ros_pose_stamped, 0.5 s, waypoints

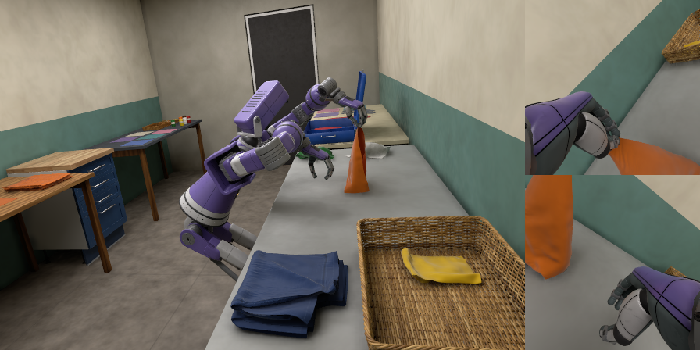R 443 -113 143, 0 1 -100, 99 -14 0, 35, tips 15 22 124, 21 72 125, 4 72 125, -13 73 121. L 606 102 302, 20 0 -98, -89 42 -19, 0, tips 16 -45 122, 21 -56 125, 4 -55 124, -13 -52 122. Base. Camera 561 -1602 608, -23 93 -28, 97 20 -12
right_pose: {position: {x: 0.4430, y: -0.1126, z: 0.1430}, orientation: {x: -0.754, y: -0.657, z: -0.001, w: 0.003}}
right_gripper: {position: 0.0351}
right_thumb: {thumb_x: 0.0151, thumb_y: 0.0218, thumb_z: 0.1242}
right_index: {index_x: 0.0210, index_y: 0.0718, index_z: 0.1254}
right_middle: {middle_x: 0.0041, middle_y: 0.0719, middle_z: 0.1253}
right_ring: {ring_x: -0.0129, ring_y: 0.0725, ring_z: 0.1213}
left_pose: {position: {x: 0.6064, y: 0.1022, z: 0.3018}, orientation: {x: -0.537, y: 0.838, z: -0.057, w: 0.085}}
left_gripper: {position: 0.0000}
left_thumb: {thumb_x: 0.0156, thumb_y: -0.0454, thumb_z: 0.1216}
left_index: {index_x: 0.0214, index_y: -0.0561, index_z: 0.1249}
left_middle: {middle_x: 0.0042, middle_y: -0.0545, middle_z: 0.1237}
left_ring: {ring_x: -0.0125, ring_y: -0.0519, ring_z: 0.1217}
base: {forward: 0.0000, left: 0.0000, turn_left: 0.000}

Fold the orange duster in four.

right_gripper: {position: 0.0348}
right_thumb: {thumb_x: 0.0155, thumb_y: 0.0218, thumb_z: 0.1242}
right_index: {index_x: 0.0210, index_y: 0.0713, index_z: 0.1254}
right_ring: {ring_x: -0.0129, ring_y: 0.0722, ring_z: 0.1213}
left_pose: {position: {x: 0.5952, y: 0.0772, z: 0.3347}, orientation: {x: -0.546, y: 0.830, z: -0.064, w: 0.095}}
left_thumb: {thumb_x: 0.0171, thumb_y: -0.0564, thumb_z: 0.1167}
left_index: {index_x: 0.0200, index_y: -0.0470, index_z: 0.1216}
left_middle: {middle_x: 0.0044, middle_y: -0.0528, middle_z: 0.1227}
left_ring: {ring_x: -0.0125, ring_y: -0.0522, ring_z: 0.1217}
